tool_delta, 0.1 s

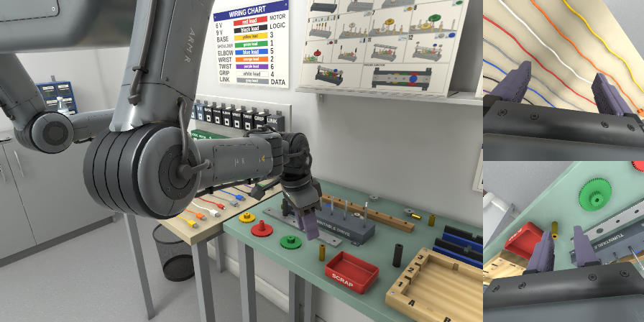R 134 402 606, 23 97 6, -24 0 97, 32. L -274 385 990, 0 100 0, -97 0 25, 94. Base. Camera 1261, -2 35 94, 100 5 0

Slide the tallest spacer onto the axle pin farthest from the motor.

R484486507504500515500 L500500500 B500500500
